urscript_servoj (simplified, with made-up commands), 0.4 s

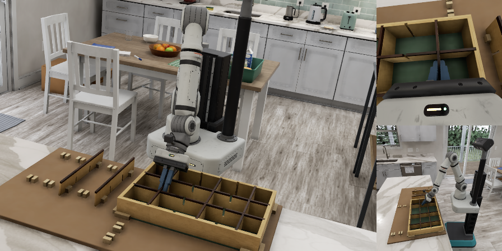R joints -29 20 136 39 -18 156, 516 203 66, 63 12 -76, 20 -98 0, 5. Torso joints 539. Base. Camera 1666 880 835, -82 -44 -38, -50 86 11
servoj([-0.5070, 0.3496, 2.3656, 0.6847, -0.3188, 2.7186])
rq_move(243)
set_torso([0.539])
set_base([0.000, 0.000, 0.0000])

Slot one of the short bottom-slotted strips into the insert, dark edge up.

servoj([-0.5067, 0.3502, 2.3655, 0.6823, -0.3192, 2.7211])
rq_move(208)
set_base([0.000, 0.000, 0.0003])
